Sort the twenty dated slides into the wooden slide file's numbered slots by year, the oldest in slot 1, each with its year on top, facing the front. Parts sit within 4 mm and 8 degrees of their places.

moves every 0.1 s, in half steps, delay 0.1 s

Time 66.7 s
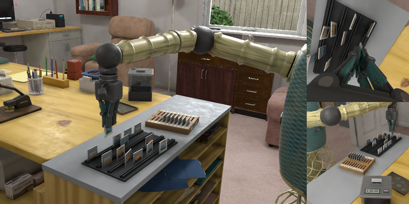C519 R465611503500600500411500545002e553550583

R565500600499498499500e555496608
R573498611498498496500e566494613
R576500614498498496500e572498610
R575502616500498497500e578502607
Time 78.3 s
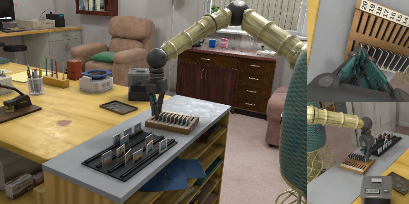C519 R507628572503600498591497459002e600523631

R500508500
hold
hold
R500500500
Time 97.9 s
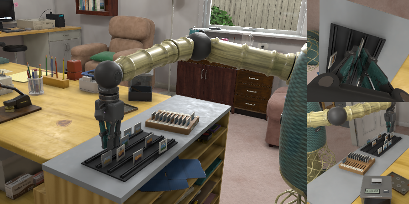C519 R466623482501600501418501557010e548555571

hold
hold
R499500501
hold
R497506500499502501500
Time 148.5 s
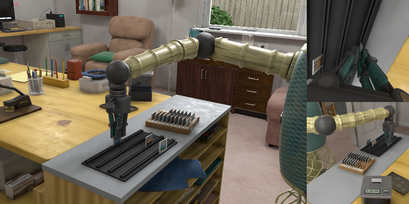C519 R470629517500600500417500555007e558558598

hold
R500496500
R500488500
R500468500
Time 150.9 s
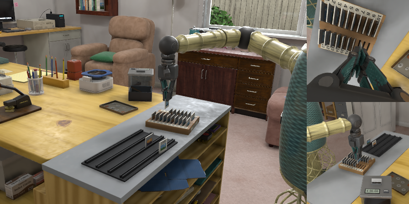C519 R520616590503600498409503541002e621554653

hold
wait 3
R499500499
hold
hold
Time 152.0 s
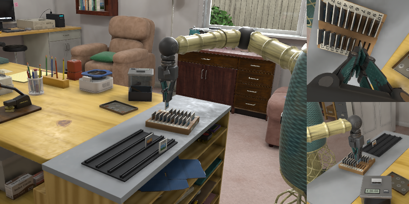C519 R520618590503600498409503541002e621555653

R501538499
R501536499
R501532499
R500524500
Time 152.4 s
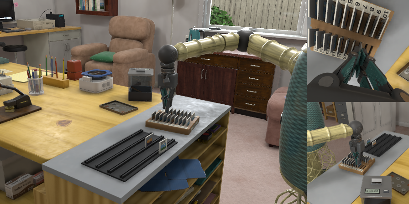C519 R520626589503600499408504540002e620558653

R500516500e499516501
hold
hold
hold
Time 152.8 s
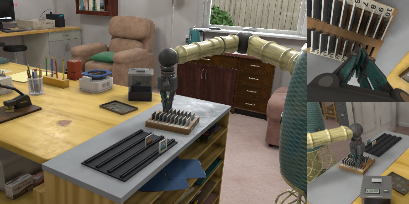C519 R520629590503600499408504540002e620560654

hold
R499504499500500500510
R499504499500500500504
R501498499
R501484499
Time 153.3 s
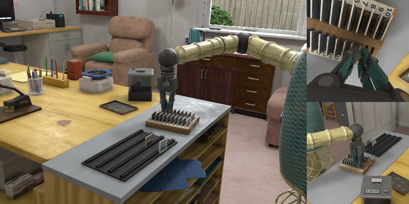C519 R520629590503600499408504540009e619561654

R500468497
R498450496
R495446482501502501500
R490462458501504501500
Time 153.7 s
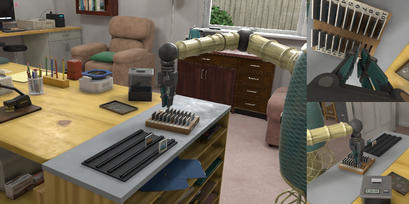C519 R520621589503600499409503540010e620557653

R481482427500504500500
R473494397500506500500e430488461
R469498376501510501500e414490448
R467500366501510501500e405490437
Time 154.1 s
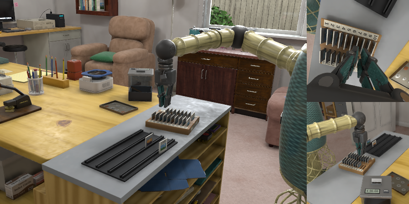C519 R515618571502600499410502544010e610553648

R466500365501510501500e405490432
R466500365500510503500e408492426
R466502368500508503500e412492422
R467508369500508503500e414494416
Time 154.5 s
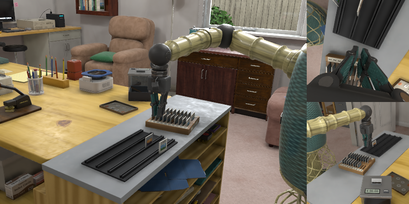C519 R507618542501600500414501551010e589551633

R470516383499508501500e424500420
R477528409499508501500e442512436
R483528440
R491520469
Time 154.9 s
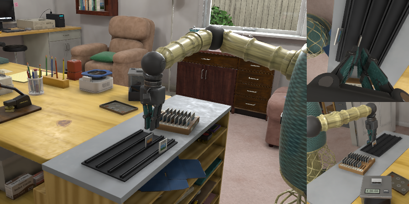C519 R501622519501600500417500556010e572551616

R497510489
hold
hold
hold
hold
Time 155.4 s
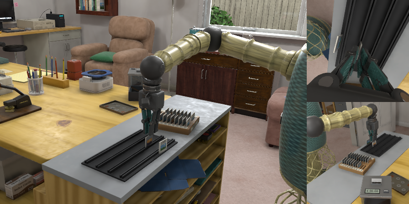C519 R500624516500600500417500556010e570552613

hold
R501500501
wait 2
R500500500
hold
R500502500
R497510500
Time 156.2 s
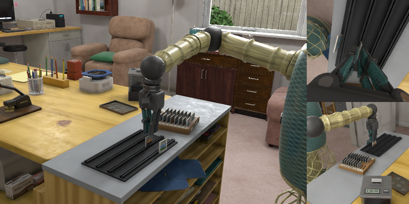C519 R500624517500600500417500556010e570552614

R497520500
R499524499
R500522500
R500512500
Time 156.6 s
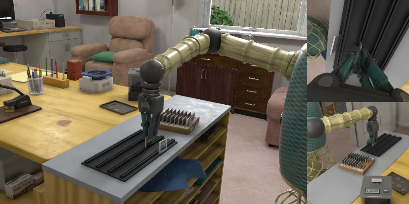C519 R500628517500600500417500556010e569554613

R500504500
hold
hold
R500500500500500500490
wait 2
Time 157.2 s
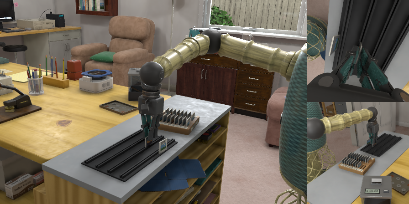C519 R500629517500600500417500556007e569555613

hold
R499494499
R499486499
R500466500
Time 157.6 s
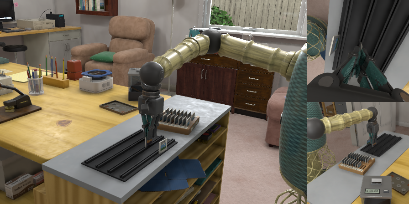C519 R500629517500600500417500556002e569555613

R501440499
R503428500500502500500e508466500
R502432504500504500500e508470500
R502452516501518499500e513474507
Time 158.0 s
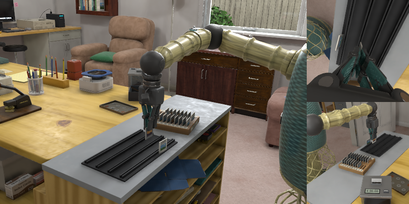C519 R500618517500600500417500556002e571549613

R506476534501540499500e520482519
R511492555500566500500
R513500576500588500500
R516500587500602497500
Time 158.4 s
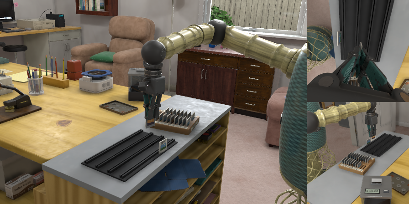C519 R501611524500600500437500577002e576544618

R518500592500610497500e558482552
R518498592501612499500e559484551
R516500593501610499500e561482547
R518498594503612497500e561480544
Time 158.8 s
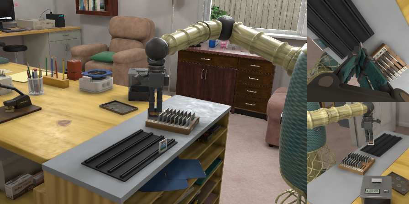C519 R505612543501600499511500599002e588540629

R519500593503612497500e560482541
R518498592503610497500e557482535
R516498590503610497500e559482534
R516500593503612497500e559482531
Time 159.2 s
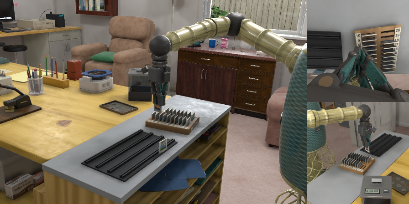C519 R510612564502600499581499559002e601536638

R516504590503608497500e554486527
R513508579504596498500e547490523
R511516563504576498500
R508522541501550499500
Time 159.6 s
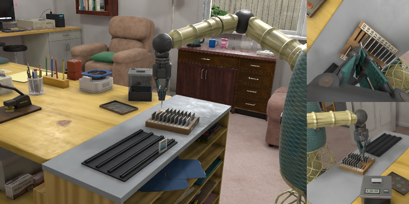C519 R513612583503600498599497483002e613534644

R503516520501526499500
R502508504
R500502500501502501500
hold
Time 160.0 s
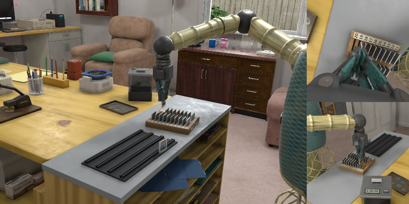C519 R515616589504600498591496460002e616534645

R500500500500500500500
hold
R498508496
R498520493
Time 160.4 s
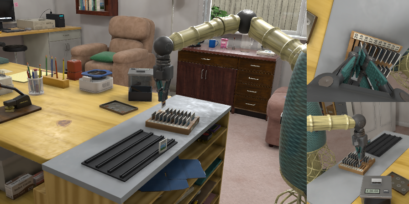C519 R515616589503600499591496459002e616534646

R500532494
R500540497
R501538499
R501534499
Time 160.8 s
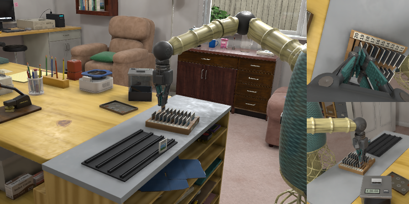C519 R514622588503600499591496460002e615536645

R501528499
R500522500e494518503
R500512500
hold
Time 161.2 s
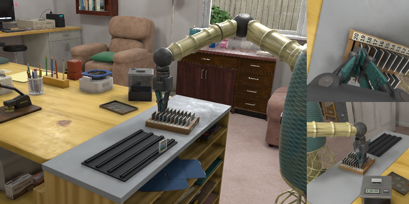C519 R514629588503600499591496460002e613540646

hold
R500500500
hold
hold
hold
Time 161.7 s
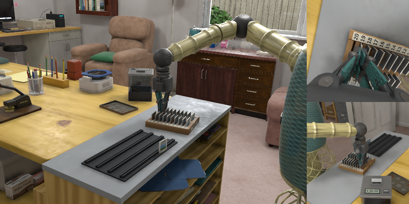C519 R514629588503600499591497460002e613540646

R500500500500500500510
R500500500500500500504
R500496500
R500490497
R500476497
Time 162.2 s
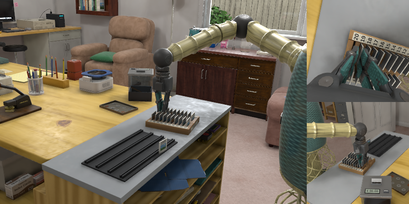C519 R515629588503600499591496460010e614540646

R500456497500498500500
R501446490500490500500
R501456473500472500500
R499476449499450501500
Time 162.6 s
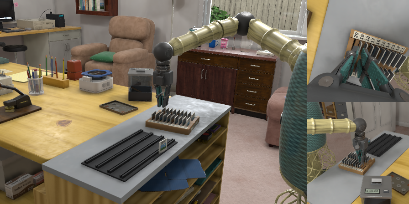C519 R515621587503600499593497462010e615536645

R498492424499424501500e466508484
R499498408499406501500e456514480
R500500395499394501500e446516473
R499500394497390503500
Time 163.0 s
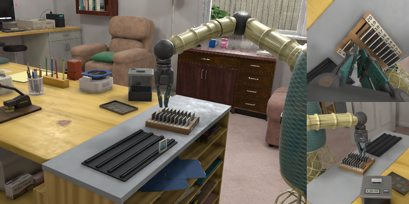C519 R514618572503600499599498515010e608536642

R500502392497388500500
R500500392497388500500
R500500392499390501500e438518458
R500500392497390503500e438522455
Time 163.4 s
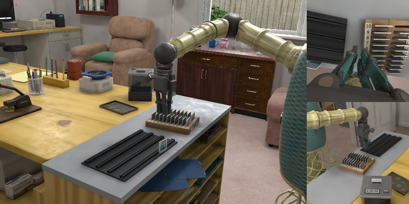C519 R514618549502600500556499583010e595538634

R500500392497388503500e438520449
R499502394499390501500e438520446
R500506395499392501500e438524444
R499514405499402501500
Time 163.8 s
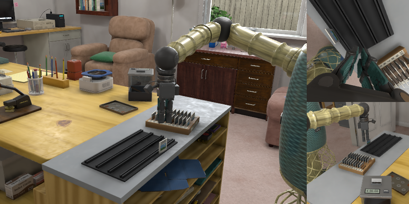C519 R513618525501600500476500597010e581542623

R500526425499420501500
R500530448500444500500
R501524470500470500500
R501512487499488501500
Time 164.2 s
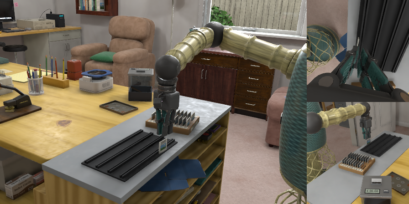C519 R513622509500600501425500566010e570547612

hold
hold
hold
R496510499
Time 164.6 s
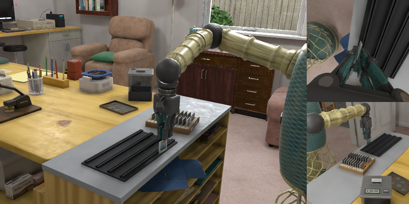C519 R513624507500600500421500562010e569548612

R496520499500500497500
R497524500
R499522499
R501512499
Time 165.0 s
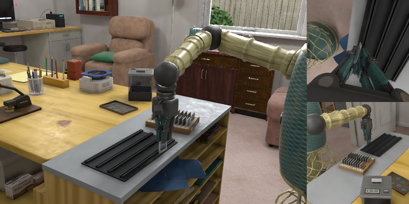C519 R512627507501600500421501562010e568550611

hold
R500500500
hold
R500500500500500500490
hold
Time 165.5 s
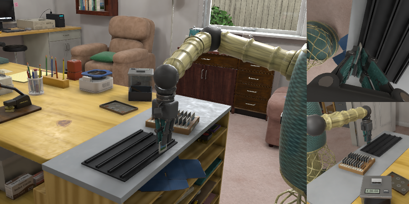C519 R512629507501600500421501562010e568551611

hold
hold
R500498500
R500492500
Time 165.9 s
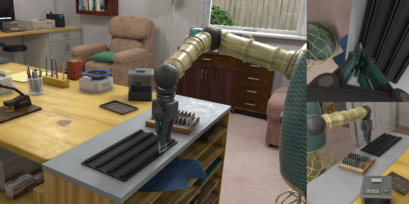C519 R512629507501600500421501562002e568551611

R500480500
R500454500e507482504
R500432500e510472504
R500428506
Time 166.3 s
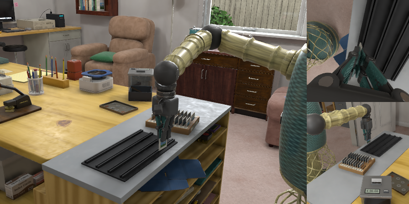C519 R512624507501600500421501562002e569549611

R499442518500498500500
R499464554500496500500
R498486592499492499500
R497496619499490499500e563516576
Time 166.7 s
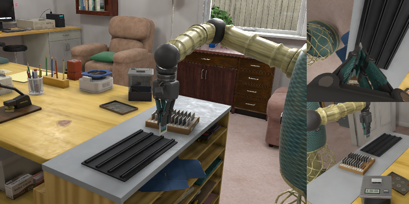C519 R512612512500600500420500560002e574543615

R498500633499490499500e571524582
R498500636501488499500e575520577
R498500636501488499500
R496500634501490499500
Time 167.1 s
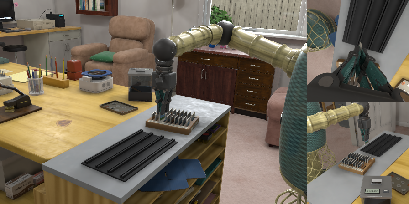C519 R512611540501600499416502554002e589547632

R496500637500490500500
R496502637500488500500e573518553
R496504634500488500500e565522545
R496514623501490499500e556522537
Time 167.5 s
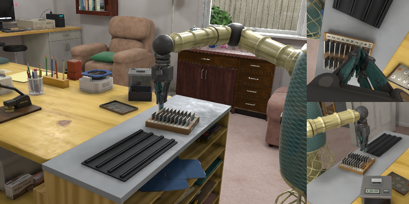C519 R512612570502600498412502547002e606551645

R495522603501492499500e543520527
R497520564e526516516
R499512530
R499506507501498501500
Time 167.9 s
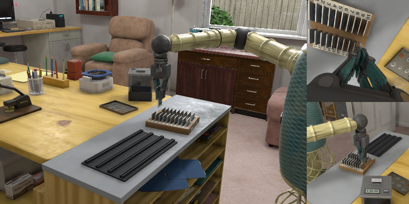C519 R512616592503600498409504541002e615555651

hold
hold
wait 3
R500498497
hold
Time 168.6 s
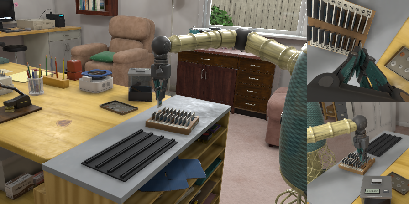C519 R512616593502600498409503540002e616556651

R500498497
hold
hold
R500514500501500499500
R497528500
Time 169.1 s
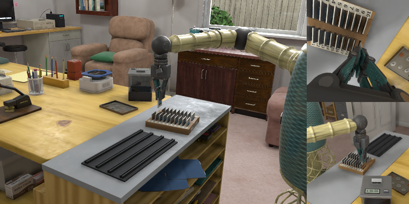C519 R512616593502600498409503540002e616555651

R497538500
R500538500
R503536500
R501530499
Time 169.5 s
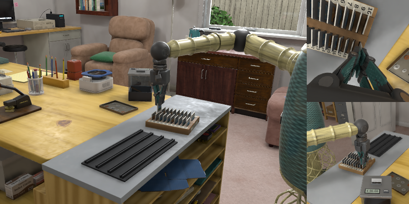C519 R512623593503600499409503540002e615558651

R501524499500500500500
R500518500
hold
hold
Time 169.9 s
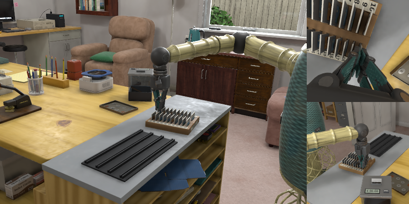C519 R512629593503600499409504540002e615560652

hold
hold
R499502499500500500510
R499502499500500500504
R500500500
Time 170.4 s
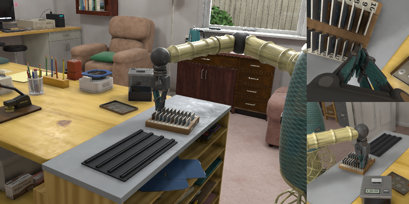C519 R512629593504600499409504540008e614560651

R500492500
R501482499500500503500
R500470497502500504500
R500462500502500504500
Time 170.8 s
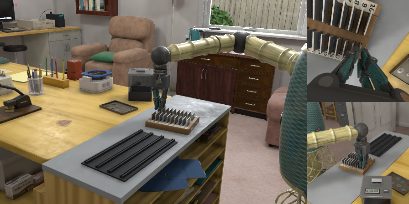C519 R512627593502600499409503541010e615560652

R500460500502500504500e507488501
R500470500
R499484499
R499492499
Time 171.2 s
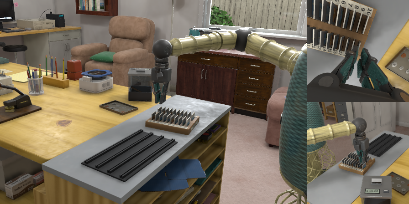C519 R512620593500600500409500541010e616557652

hold
hold
hold
hold
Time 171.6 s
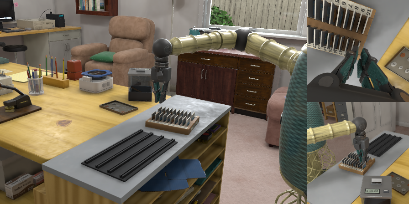C519 R512619593500600500409500541010e616556652

R503494497500500500540
R508484494500500500540
R520464491500500500540
R532446486500500500540
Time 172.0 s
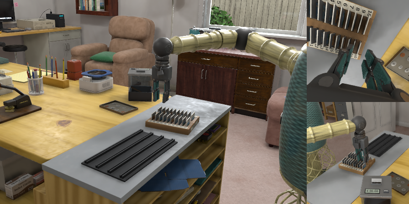C519 R513617592500600500409500541047e617556652

R542436482500500500540
R546434480500500500540
R542438482500500500522e527476506
R534446485e518484504
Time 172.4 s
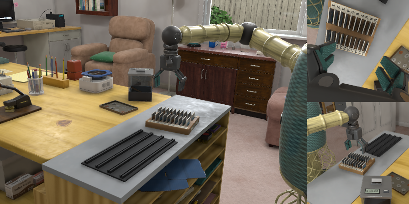C519 R522603589499600500409499540109e623549653

R520466491
R507484496
hold
hold
